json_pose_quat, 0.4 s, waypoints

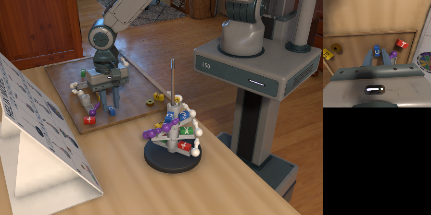R 552 -144 37, 0 0 -100, 95 -32 0, 26. Camera 1116 574 598, -63 -57 -54, -67 75 -1
{"arm": {"position": [0.552, -0.144, 0.037], "rotation": [0.000, 0.812, 0.584, 0.002], "gripper": 0.026}}

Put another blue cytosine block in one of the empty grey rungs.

{"arm": {"position": [0.552, -0.144, 0.030]}}
